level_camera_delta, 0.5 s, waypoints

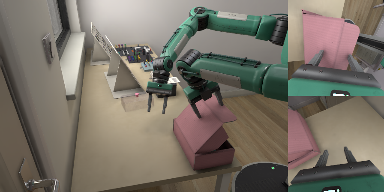R 41 529 830, -17 80 -57, -98 -9 17, 54. L 233 447 706, 43 90 9, 88 -44 20, 83. Base. Camera 625, -1 48 88, 100 3 0

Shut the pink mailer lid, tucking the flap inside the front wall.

R500524425512459493514 L501501499500500501499 B500500500
